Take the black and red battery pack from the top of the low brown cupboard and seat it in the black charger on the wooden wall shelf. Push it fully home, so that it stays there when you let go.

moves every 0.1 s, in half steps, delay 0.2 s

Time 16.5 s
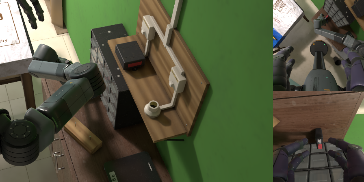C552 R464908581548585520465498594061t522459676i522540676m478541676r478460676e484796490 L420757527500600500592500460151t522588676i522412676m478412676r478588676e317713515

hold
R500500500501500498500
R500500500
hold
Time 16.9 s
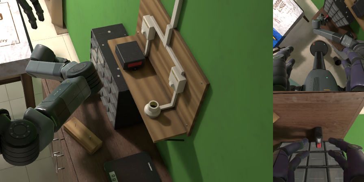C552 R464908581550584520463500593061t522459676i522540676m478541676r478460676e483796491 L421757527500600500592500460151t522588676i522412676m478412676r478588676e317713515

hold
R507516504t500504500i500496500m500496500r500504500
R517534507t500505500i500495500m500495500r500505500
R524550510499498502500t500505500i500495500m500495500r500506500
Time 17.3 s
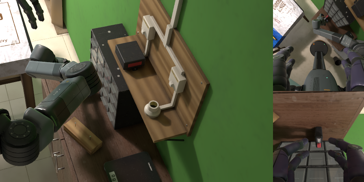C552 R465909581551584520463500593060t522460676i522540676m478540676r478460676e482797491 L420757527500600500592500460151t522588676i522412676m478412676r478588676e317713515

R527556514t500505500i500494500m500495500r500506500e489552490
R526552511t500505500i500494500m500494500r500506500
R521544507t500505500i500494500m500494500r500506500
R515530506t500505500i500494500m500494500r500506500
